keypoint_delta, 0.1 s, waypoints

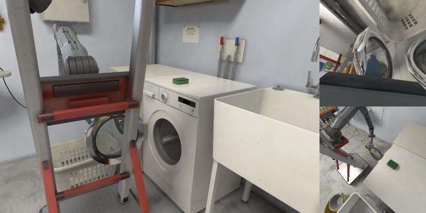R -481 606 1395, 57 80 -16, 26 1 97, 0. Camera 1167, 1 32 95, 100 -3 0

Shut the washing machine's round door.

R523499451499501496502501505
